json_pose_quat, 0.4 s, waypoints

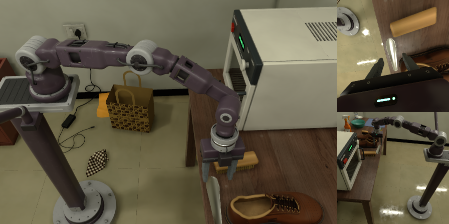R 626 -270 99, 0 -12 -99, 100 6 0, 63. Camera 468 -675 843, 2 67 -74, 100 -4 -1
{"arm": {"position": [0.626, -0.270, 0.099], "rotation": [0.042, 0.686, 0.726, -0.041], "gripper": 0.063}}

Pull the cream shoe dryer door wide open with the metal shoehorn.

{"arm": {"position": [0.625, -0.271, 0.014], "rotation": [0.039, 0.681, 0.730, -0.037]}}
